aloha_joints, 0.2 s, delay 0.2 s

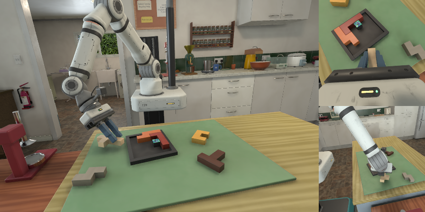R joints 28 42 106 53 52 39, 573 -116 56, 23 59 -77, 94 -34 2, 23. Torso joints 485. Camera 1074 40 312, -96 1 -29, 2 100 -5
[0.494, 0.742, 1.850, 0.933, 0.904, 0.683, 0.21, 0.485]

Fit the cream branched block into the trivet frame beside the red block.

[0.373, 0.602, 2.058, 1.307, 0.528, 0.907, 0.12, 0.485]
